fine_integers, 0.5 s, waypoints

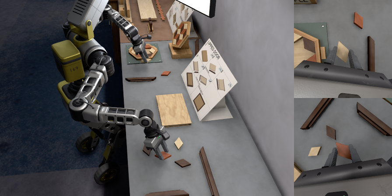R 79 -704 917, 19 -41 -89, -90 -43 0, 37. L 431 -33 918, 31 -29 -91, -69 -72 -1, 37. Base. Camera -359 -1220 1897, 41 60 -69, 83 -56 0
7903,-70448,91691,23952,-15180,5656,3724,43099,-3345,91757,27083,-10953,6055,3723,0,0,0

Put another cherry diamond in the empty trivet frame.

19957,-57606,92529,27836,-8980,6609,3144,45266,2235,94351,28060,-8912,6219,3144,-1,-1,2
